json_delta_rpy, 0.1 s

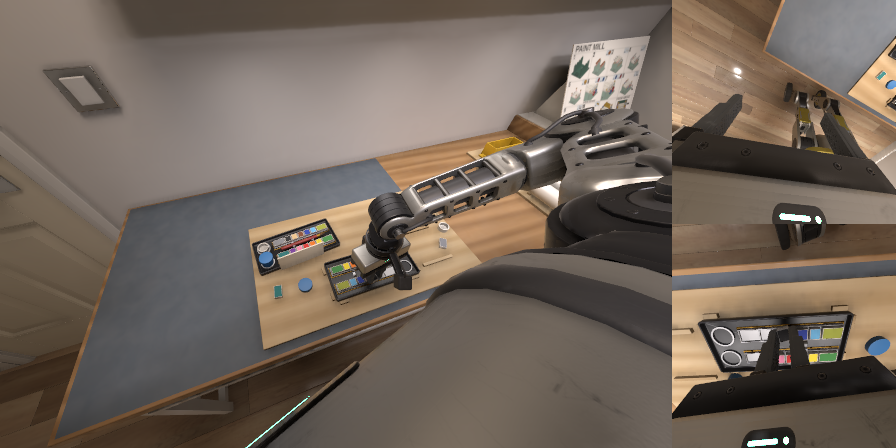R 257 -257 52, 0 0 -100, 10 100 0, 15. L 300 300 321, 0 0 -100, 0 -100 0, 110. Base. Head -34 50. Camera 103 -43 535, 53 -36 -77, -56 -83 0

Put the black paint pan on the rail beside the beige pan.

{"right": {"position": {"x": 18.5, "y": -6.8, "z": -0.1}, "grip": 0.00}}
